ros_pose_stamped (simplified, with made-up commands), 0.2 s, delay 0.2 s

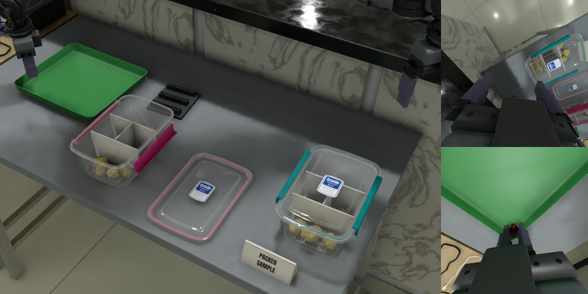R -242 -296 874, 0 1 -100, 100 1 0, 18. L 445 458 1100, 0 0 -100, 0 -100 0, 94. Base. Camera 1132 -232 1778, -68 25 -69, 34 94 1
right_pose: {position: {x: -0.2424, y: -0.2963, z: 0.8737}, orientation: {x: -0.703, y: -0.712, z: -0.001, w: 0.004}}
right_gripper: {position: 0.0181}
left_pose: {position: {x: 0.4453, y: 0.4575, z: 1.1002}, orientation: {x: 1.000, y: 0.000, z: 0.000, w: 0.000}}
left_gripper: {position: 0.0940}
base: {forward: 0.0000, left: 0.0000, turn_left: 0.000}

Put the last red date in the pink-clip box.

right_pose: {position: {x: -0.1618, y: -0.2556, z: 0.9165}, orientation: {x: -0.648, y: -0.761, z: 0.000, w: 0.004}}
right_gripper: {position: 0.0162}
left_pose: {position: {x: 0.4456, y: 0.4575, z: 1.1000}, orientation: {x: 1.000, y: 0.000, z: 0.000, w: 0.000}}
base: {forward: -0.0001, left: 0.0002, turn_left: 0.000}
